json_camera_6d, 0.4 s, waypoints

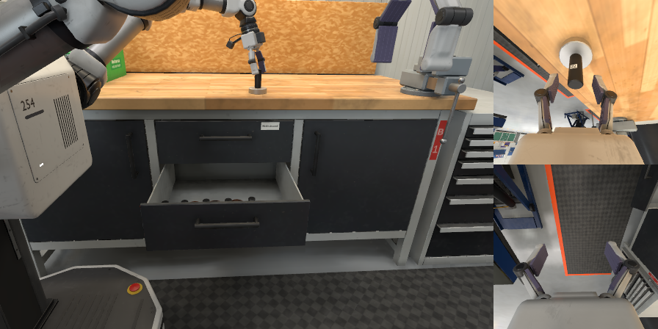R 183 -114 339, -2 92 40, -7 -40 92, 96. L 47 -359 1110, 25 93 27, 44 -35 82, 59. Camera 627, 2 -92 -40
{"right": {"position": [0.183, -0.114, 0.339], "rotation": [-0.997, 0.009, -0.075, -0.072, -0.396, 0.915], "gripper": 0.096}, "left": {"position": [0.047, -0.359, 1.110], "rotation": [-0.861, 0.084, 0.501, 0.445, -0.352, 0.824], "gripper": 0.059}}

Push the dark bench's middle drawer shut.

{"right": {"position": [0.184, -0.114, 0.338], "rotation": [-0.997, 0.011, -0.074, -0.072, -0.397, 0.915], "gripper": 0.096}, "left": {"position": [0.040, -0.383, 1.054], "rotation": [-0.861, 0.090, 0.500, 0.444, -0.346, 0.826], "gripper": 0.050}}
